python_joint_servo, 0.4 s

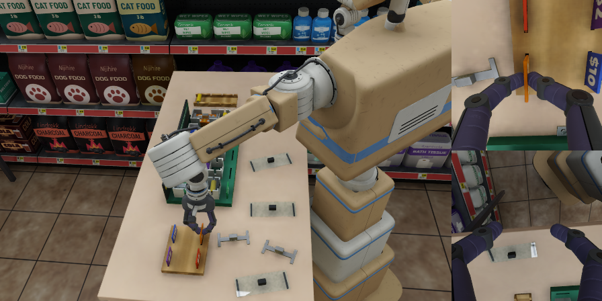R joints 102 25 -111 117 -70 3 46, 326 -188 177, 0 0 -100, -70 71 0, 54, tips 0 -36 146, 0 35 146. L joints 83 96 -127 121 -60 -24 -17, 100 521 56, -14 11 -98, 61 80 0, 0, tips 0 7 145, 0 -7 146. Torso joints 636. Base. Camera -501 733 1051, 61 -32 -72, -52 -85 -6
right.servo_j([1.786, 0.432, -1.944, 2.048, -1.230, 0.047, 0.805])
right.gripper.move(0.054)
right.move_thumb(0.000, -0.036, 0.146)
right.move_index(0.000, 0.035, 0.146)
left.servo_j([1.441, 1.683, -2.211, 2.104, -1.045, -0.411, -0.299])
left.gripper.move(0.000)
left.move_thumb(0.000, 0.007, 0.145)
left.move_index(0.000, -0.007, 0.146)
torso.move(0.636)
base.move(0.000, 0.000, 0.000)

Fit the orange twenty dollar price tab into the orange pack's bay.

right.servo_j([1.785, 0.432, -1.945, 2.044, -1.229, 0.047, 0.801])
right.move_thumb(0.000, -0.035, 0.146)
right.move_index(0.000, 0.036, 0.146)
left.servo_j([1.485, 1.494, -1.946, 2.301, -1.396, -0.278, 0.221])
left.move_thumb(0.000, -0.007, 0.138)
left.move_index(0.000, 0.015, 0.134)
